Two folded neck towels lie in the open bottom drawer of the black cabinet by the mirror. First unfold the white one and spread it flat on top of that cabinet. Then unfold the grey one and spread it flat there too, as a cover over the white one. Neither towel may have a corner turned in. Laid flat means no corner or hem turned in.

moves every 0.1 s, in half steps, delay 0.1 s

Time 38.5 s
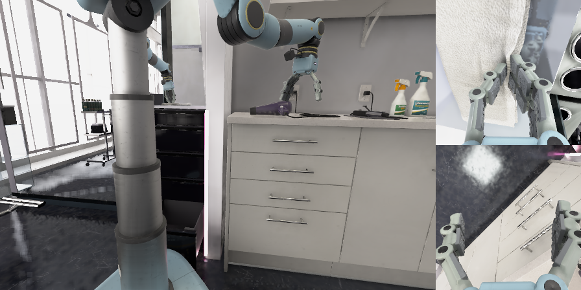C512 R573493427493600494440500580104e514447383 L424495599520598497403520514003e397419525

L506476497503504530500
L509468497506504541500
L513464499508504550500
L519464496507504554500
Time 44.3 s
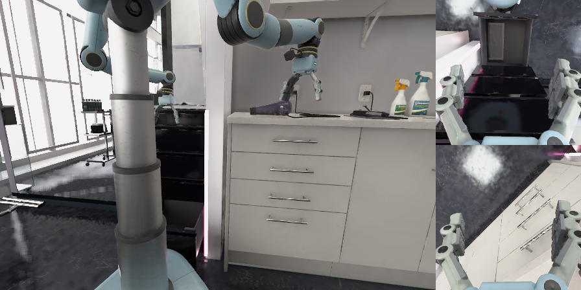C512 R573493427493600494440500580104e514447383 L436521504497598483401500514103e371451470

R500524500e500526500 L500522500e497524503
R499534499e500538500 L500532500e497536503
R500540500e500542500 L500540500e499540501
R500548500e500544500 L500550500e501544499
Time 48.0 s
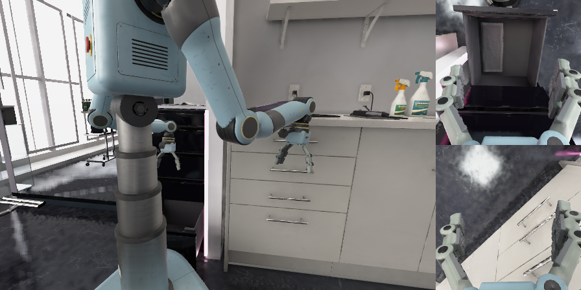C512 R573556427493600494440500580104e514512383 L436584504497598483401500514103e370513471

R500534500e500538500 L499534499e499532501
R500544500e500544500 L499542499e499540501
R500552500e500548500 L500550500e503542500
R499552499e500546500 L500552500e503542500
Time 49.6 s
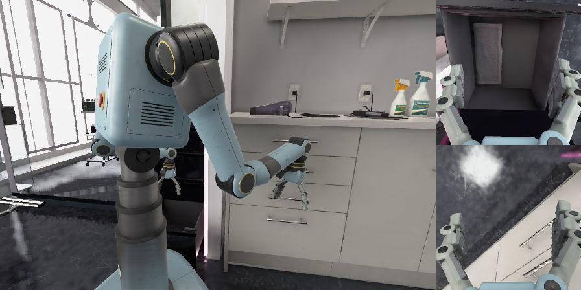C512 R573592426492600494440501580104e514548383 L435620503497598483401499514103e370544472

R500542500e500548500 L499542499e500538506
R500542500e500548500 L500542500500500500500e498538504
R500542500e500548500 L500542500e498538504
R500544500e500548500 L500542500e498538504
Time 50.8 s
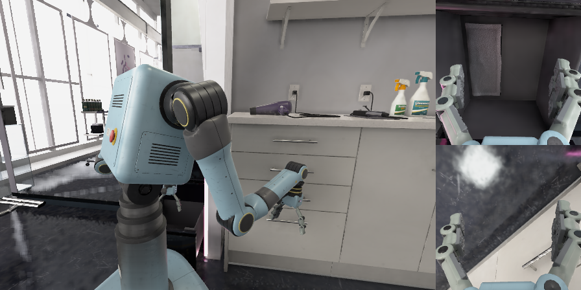C512 R573616427493600495440500580104e515578384 L436644504497598482401499514103e369567476

hold
hold
hold
hold
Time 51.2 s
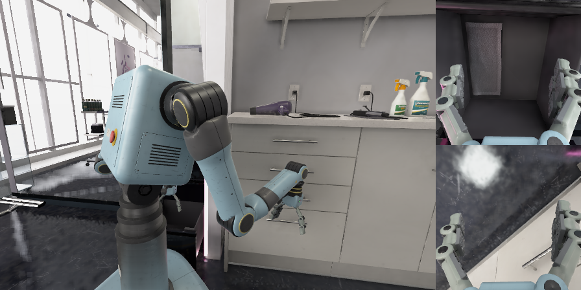C512 R573616427493600495440500580104e516579384 L436644504497599483401500514103e369567476

L506506500501508499500
L511512503500520497490
R500500500 L518522505502534496500
L522530506504546496481
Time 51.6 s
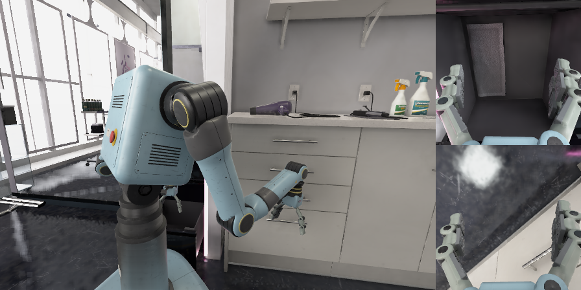C512 R573616427493600494440500580104e515579384 L437646504497599484403501523103e370569475

L528536507507554493500
L531538510506558492472
L531538510506560492500
L529538508507560493475
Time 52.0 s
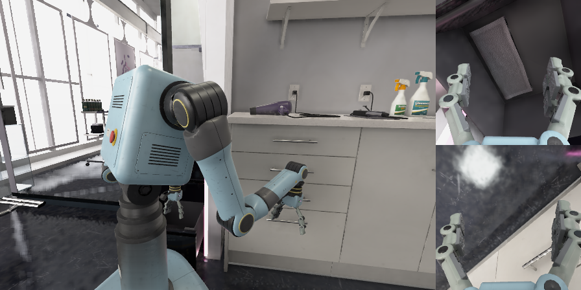C512 R573616427493600494440500580104e516579384 L444654506497599489420504559084e379575470

L528538507507560493500
L528538504506558495492
L526544498506558495500
L524554494506560495491
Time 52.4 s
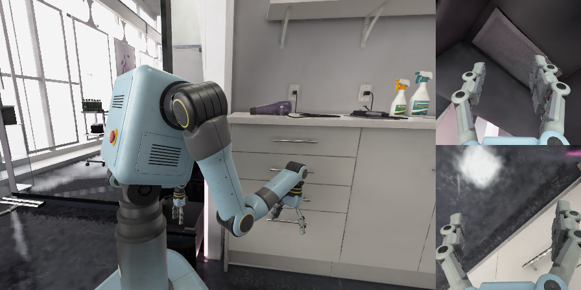C512 R573616427493600494440500580104e516579384 L451663507498600495457504590057e390580464

L519570482504560496500
L515582472504560496493
L510584466503558497500
L508580468504552499500
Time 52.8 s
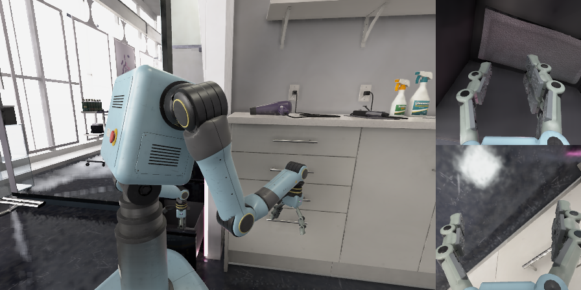C512 R573616427493600494440500580104e516579384 L454678503499600498494502600044e397582461

L505576473504534499500
L504574477501514499500
L499574482
L499572484
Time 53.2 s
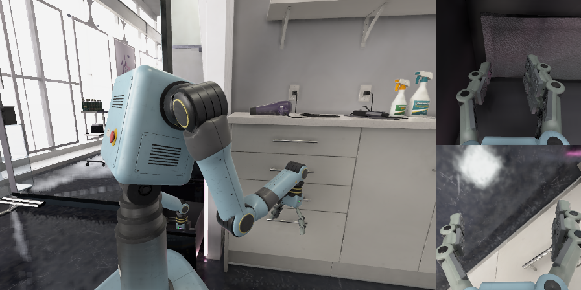C512 R573616427493600494440500580104e516579384 L455694498500600499515501599044e407584460

L498558489
L497540491
L497520494
L500506497
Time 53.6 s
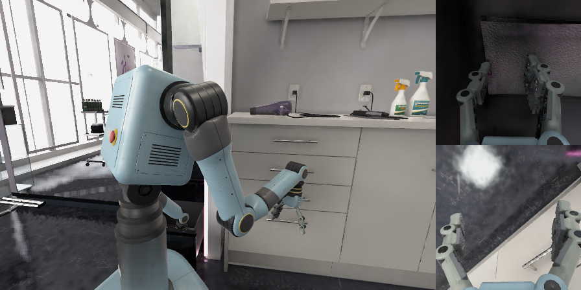C512 R573616427493600494440500580104e516579384 L455706496500600500515501599044e417584465

L500500500
hold
hold
L496502498
L493504496
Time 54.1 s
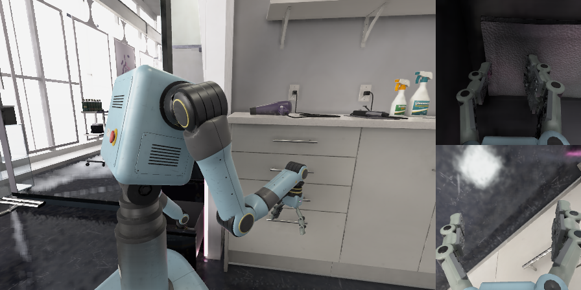C512 R573616427493600494440500580104e516579384 L455706496500600500515500599044e418584466

L490504495
L492504497
L494504497
L499506499
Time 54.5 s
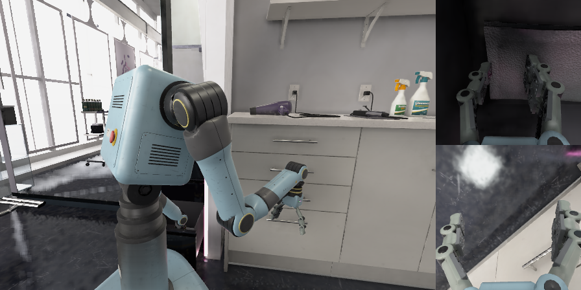C512 R573616427493600494440500580104e516579384 L454707495500600500515500599044e418584466

L499508499
L500508500
L500498500
hold
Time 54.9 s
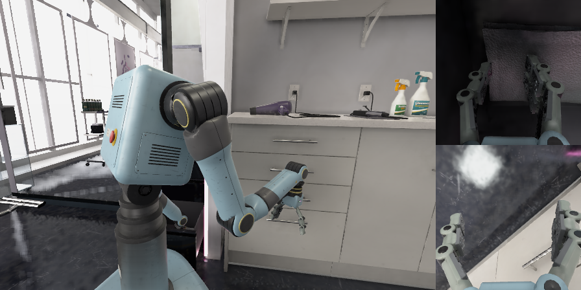C512 R573616427493600495440500580104e516579384 L454708495500600500515500599044e419584467

hold
hold
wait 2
L500500500500500500490
L500500500500500500490
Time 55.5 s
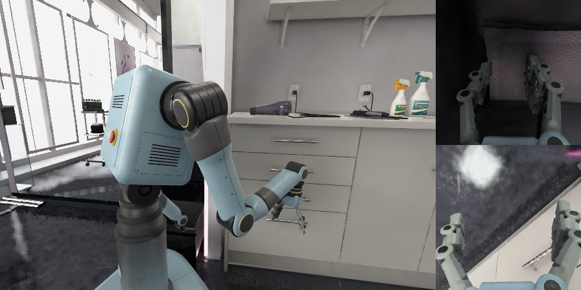C512 R573616427493600494440500580104e516579384 L454708495500600500515500599044e419584466

L499500499500500500490
L499500499500500500490
L499500499500500500490
L500500500500500500490
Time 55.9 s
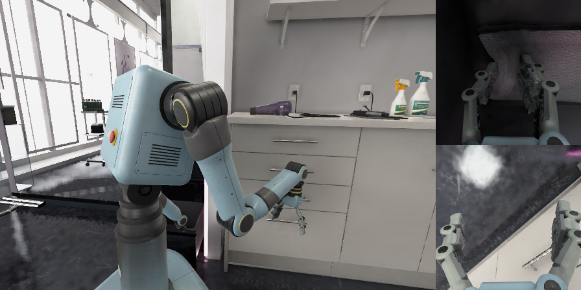C512 R573616427493600494440500580104e516579384 L454708495500600500515500599024e418584466

L500500500500500500490
L501500499500500500491
L501500499500500500493
L499500499499500501494
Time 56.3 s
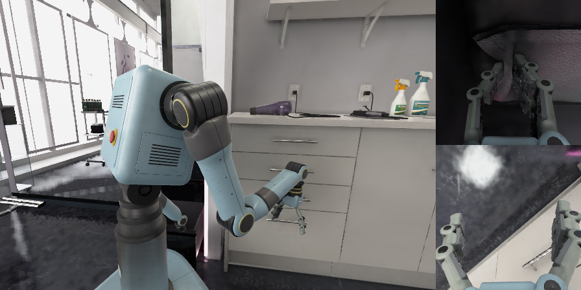C512 R573616427493600494440500580104e516579384 L454708495500600500515500599010e418584466

L499500499499500501495
L500500500500500500500
hold
hold
L500486506
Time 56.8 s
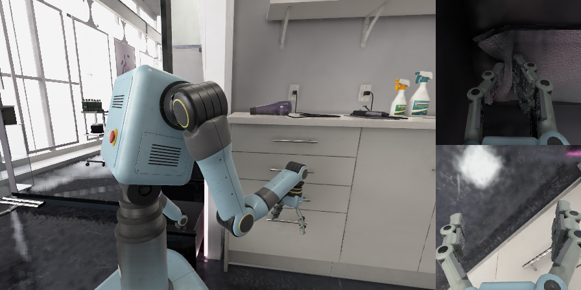C512 R573616427493600494440500580104e516579384 L454708495499600500515500599008e418584466

L501466513
L503438524
L505416531501500499500
L503402538
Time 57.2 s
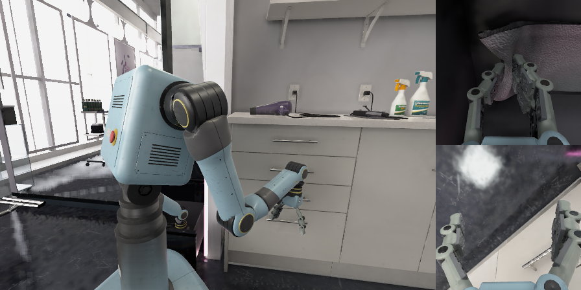C512 R573616427493600494440500580104e516579384 L454698498499600500515500599008e412584463

L497398541
L491398546499498499500
L486398549
L481400550500500500500
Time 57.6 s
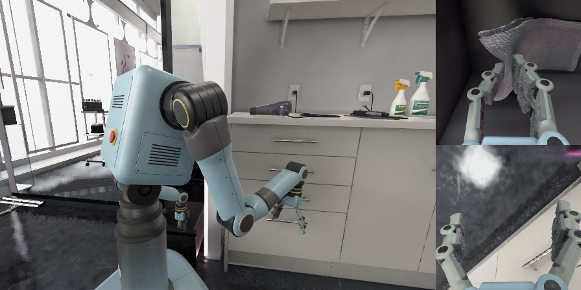C512 R573616427493600494440500580104e516579384 L453677507501600500514500599008e398582461

L480400549
L480398546
L479396542
L473396533
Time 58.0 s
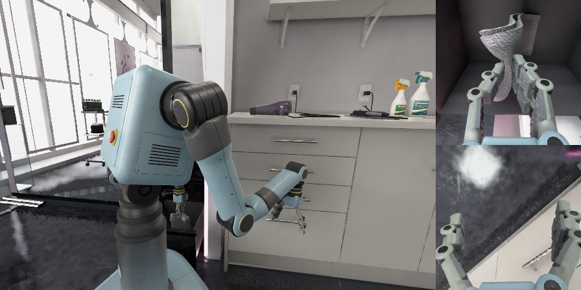C512 R573616427493600494440500580104e516579384 L448655516501600500514500599008e386578470

L471394524
L470396517
L473404512
L480426508
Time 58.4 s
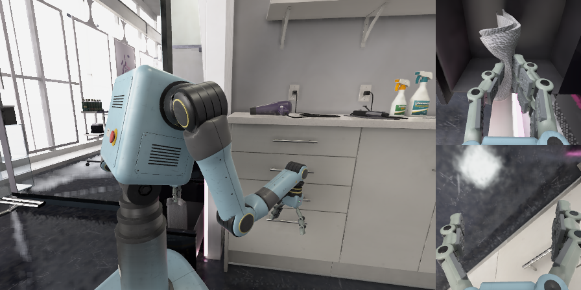C512 R573616427493600494440500580104e516579384 L442634521500600501515499599008e371567484

L486450505
L493474504
hold
hold
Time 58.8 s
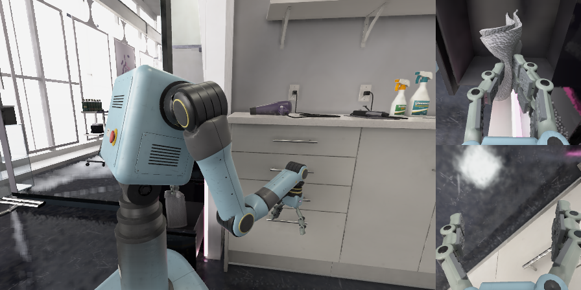C512 R573616427493600494440500580104e516579384 L439625522500600500515500599008e364556496

hold
hold
R500498500 L500498500
R500492500e500492500 L500492500e497490503
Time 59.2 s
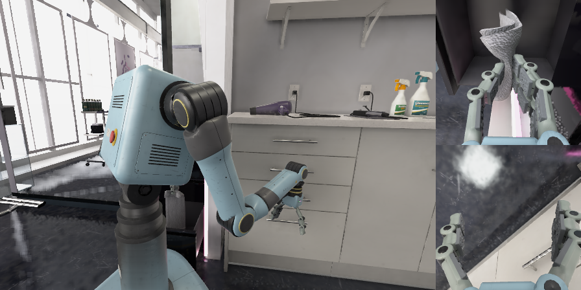C512 R573616427493600494440500580104e516579384 L439625522500600500515500599008e364556496

R501480501e500482500 L501482501e497484500
R501470501e500470500 L501472501501500499500e499478496
R500464500501500499500e499460499 L500464500e500472492
R500456500e499454499 L500456500e499466493
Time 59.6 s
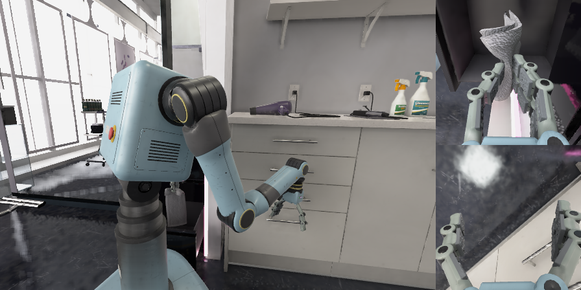C512 R574611427493600495440500580104e516576384 L440621522501600501515499599008e364553496

R500448500e500452500 L500448500e499460499
R500450500e501452501 L500450500e499462499
R499456499e500454500 L500456500e502466493
R499458499e499454499 L500460500e502470490
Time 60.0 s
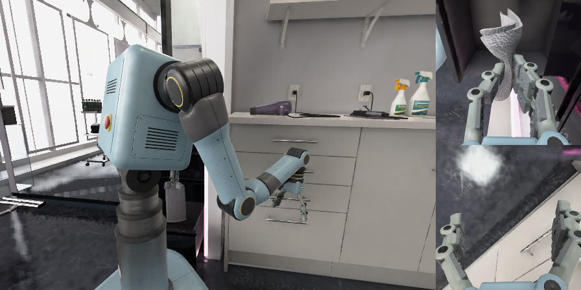C512 R574601427494600495440500580104e516566384 L439610522501600501515499599008e363545496

R500458500e500454500 L500458500e503468492
R500460500e500454500 L500460500e502468490
R500458500e500454500 L500458500e502466493
R500458500e499454499 L500460500e502466493
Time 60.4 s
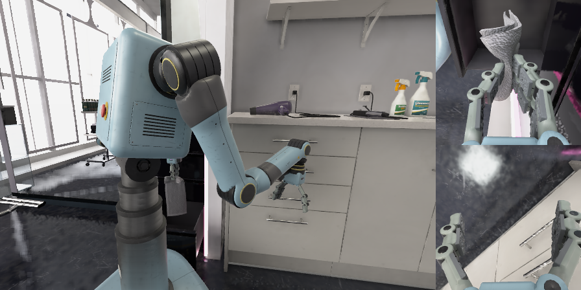C512 R574592427494600495440500580104e515556384 L440602522501600500515499599008e364539494

R500460500e499454499 L500460500e502468490
R499460499e499454499 L499458499e502466493
R499458499e499454499 L500458500e502466493
R500460500e499454499 L500460500e503466492
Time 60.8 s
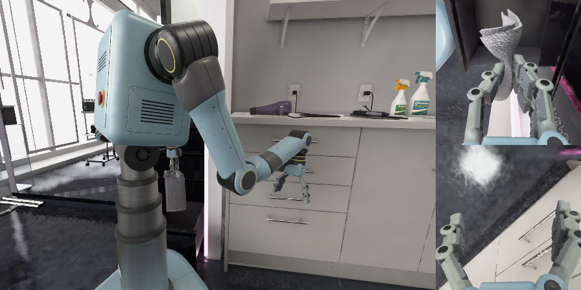C512 R574583427494600495440500580104e515546384 L439593522501600501515499599008e364532492

R500460500e500454500 L500458500e502464493
R499460499e499454499 L499460499e502464493
R499458499e499454499 L499460499e502464493
R500458500e500454500 L500458500e503464494
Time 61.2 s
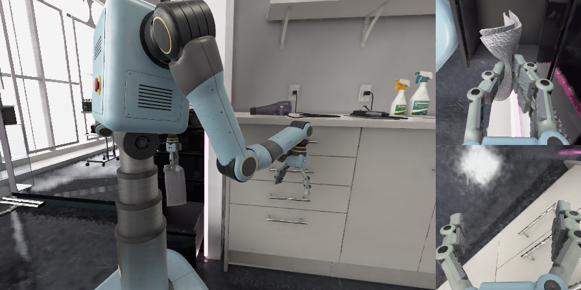C512 R573575427494600495440500580104e515537384 L439585522501600500515499599008e365524491

R500458500e500454500 L500456500e502464496
R499460499e500454500 L499460499e503464494
R499458499e500454500 L499460499e502464493
R500456500e500454500 L500458500e502462496
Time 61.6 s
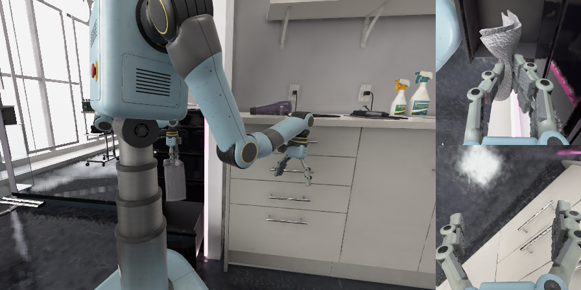C512 R573566427494600495440500580104e515527383 L439576522501600500515499599008e365517490

R500458500e500454500 L500456500e502462496
R499462499499500501500e500454500 L500458500e503462494
R499464499e500454500 L499462499e504464493
R500468500e499456499 L499470499e506468489
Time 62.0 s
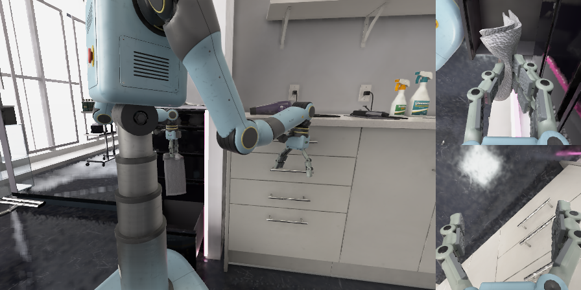C512 R573558427493600494440500580104e515518383 L439567522501600500515499599008e366509489

R500478500e497466497 L499478499500498500500e505476490
R499488499e499482499 Le503488494
L500496500500500500500
hold
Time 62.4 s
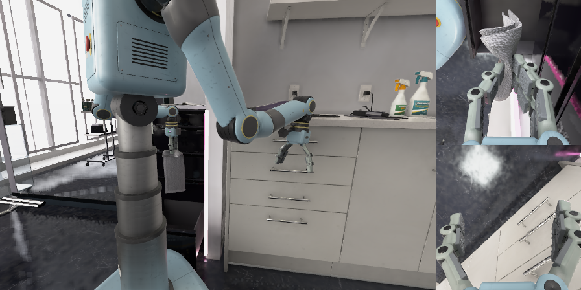C512 R573554427493600494440500580104e514510383 L439564522501600500514500599008e366504487

R500498500
hold
hold
hold
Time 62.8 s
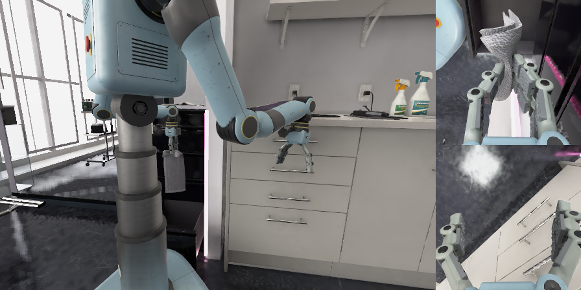C512 R573554427493600494440500580104e514511383 L439564522500600500514500599008e366504487

R500494500 L500494500
R500486500e500488500 L500486500e500490500
R500476500e500474500 L500476500e503478497
R500466500e500464500 L500466500e502470496
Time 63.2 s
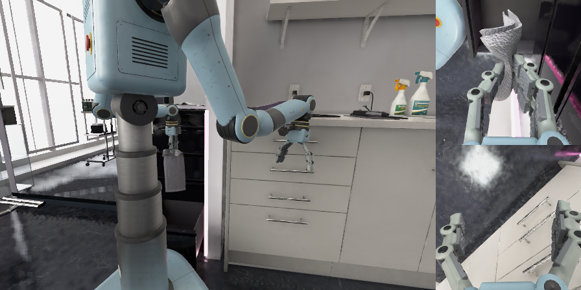C512 R573552427493600494440500580104e514510383 L439562522501600500514500599008e366503487

R500460500e500460500 L500460500e500464497
R500452500e500456500 L500452500e499458501
R500446500e500454500 L499446499e497454503
R500448500e500454500 L499448499e499456501
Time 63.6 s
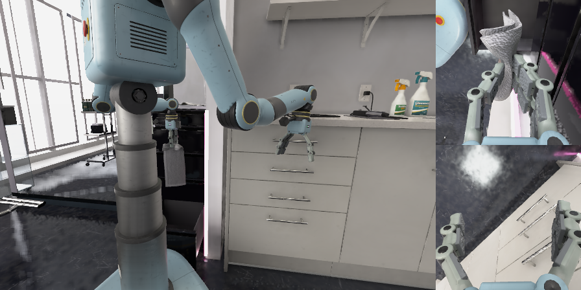C512 R573543427493600494440500580104e515501383 L439552522501600500514500599008e366496487

R500454500e500456500 L500456500e501460499
R499462499e499458499 L500462500e502462496
R499460499e499458499 L500460500e502462496
R499458499e499456499 L500456500e501460499
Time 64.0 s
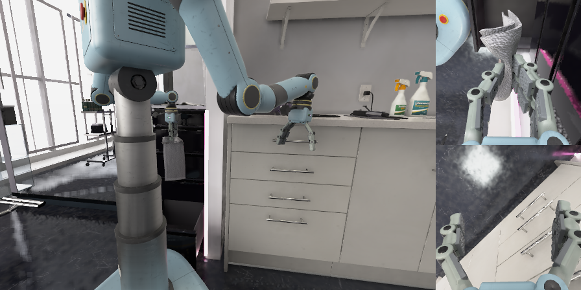C512 R573534427493600494440500580104e515492383 L439543522500600500514500599008e366487487

R500458500e500456500 L500456500e501460499
R500458500e500456500 L500456500e501460499
R500458500e499456499 L499458499e500460497
R500456500e499456499 L499458499e500458497
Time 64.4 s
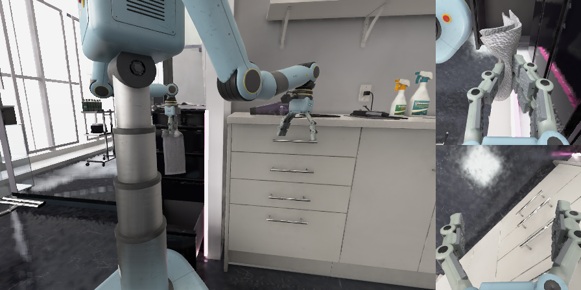C512 R573525427493600494440500580104e514483383 L439534522500600500514500599008e367478487

R499458499e499456499 L500460500e502460496
R500458500e499456499 L500456500e501458499
R500456500e500456500 L500454500e500458500
R500458500e500458500 L499458499e501460499
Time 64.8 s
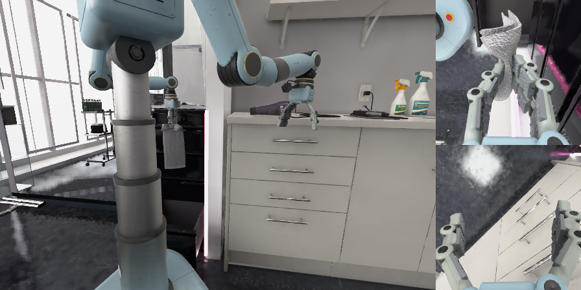C512 R573516427493600494440500580104e514473383 L439525522501600500514500599008e367469486

R499458499e499458499 L499460499e501460499
R499460499e499458499 L500460500e501460499
R500456500e500458500 L500456500e500458500
R500460500e500458500 L500458500e501460499
